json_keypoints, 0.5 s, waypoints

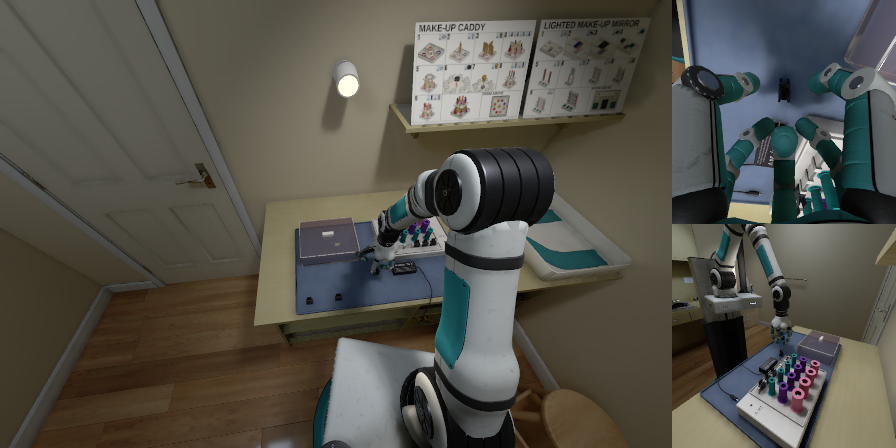R 499 105 102, 3 1 -100, 92 -39 2, 44, tips 0 -49 147, 47 -15 146, 12 17 147, 12 -17 99, -17 -5 146. Base. Camera 19 200 868, 64 10 -76, 16 -99 0
{"arm": {"points": [495.9, 103.3, 222.4, 469.5, 117.7, 101.9, 528.6, 92.3, 103.1], "thumb": [0.0, -49.2, 146.6], "index": [46.8, -15.4, 146.5], "middle": [12.1, 16.7, 146.9], "ring": [12.3, -16.5, 99.3], "little": [-17.4, -5.4, 146.2]}, "base": [0.0, 0.0, 0.000]}

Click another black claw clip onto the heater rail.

{"arm": {"points": [489.7, 102.4, 212.9, 467.5, 97.6, 90.7, 530.2, 109.9, 95.7], "thumb": [0.0, -49.0, 146.6], "index": [46.9, -15.4, 146.4], "middle": [12.0, 16.9, 146.8], "ring": [12.4, -16.6, 99.0], "little": [-17.5, -5.3, 146.2]}}
